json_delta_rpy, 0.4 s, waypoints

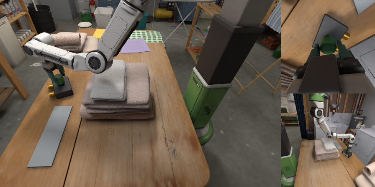R 810 -154 107, 0 0 -100, 55 84 0, 60. Base. Camera 464 635 693, -15 -71 -69, -99 16 5

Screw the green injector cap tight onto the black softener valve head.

{"arm": {"position": {"x": 0.1, "y": -0.4, "z": -0.6}, "rotation": {"roll": 0.0, "pitch": 0.0, "yaw": -9.6}, "grip": 0.43}}
